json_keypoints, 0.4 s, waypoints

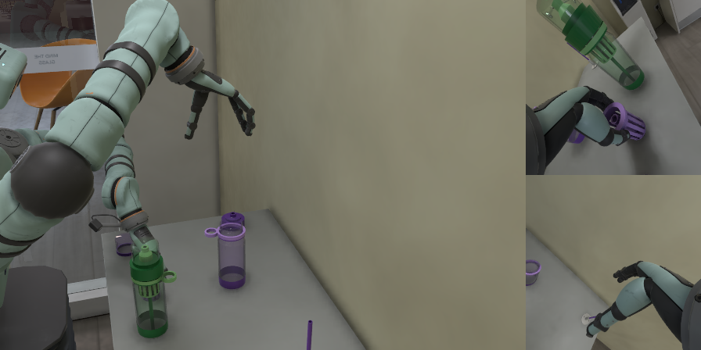R 498 -192 1284, 0 0 -100, 100 0 0, 81, tips 13 -10 103, 18 89 104, 3 90 105. L 377 32 860, 1 -2 -100, -50 86 -2, 38, tips 13 -15 104, 18 -66 105, 3 -65 105. Base. Camera 302 -1028 1606, 28 86 -43, 95 -31 1
{"right": {"points": [497.8, -191.6, 1404.4, 447.5, -191.6, 1284.4, 548.1, -191.6, 1284.4], "thumb": [12.6, -10.3, 103.3], "index": [17.8, 89.0, 104.3], "middle": [3.4, 89.6, 105.3]}, "left": {"points": [376.0, 34.3, 980.0, 362.8, 57.4, 859.5, 391.7, 7.6, 860.5], "thumb": [12.6, -15.2, 104.2], "index": [18.0, -65.6, 105.0], "middle": [3.2, -65.0, 104.9]}, "base": [0.0, 0.0, 0.000]}

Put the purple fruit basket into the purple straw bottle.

{"right": {"points": [497.9, -191.4, 1404.5, 447.5, -191.5, 1284.5, 548.1, -191.4, 1284.4]}, "left": {"points": [403.2, 32.3, 1111.6, 393.0, 49.6, 991.3, 414.5, 12.6, 991.8], "thumb": [12.8, -21.7, 103.3], "index": [17.8, -60.0, 104.3], "middle": [3.3, -63.1, 104.3]}, "base": [0.2, 0.0, 0.000]}
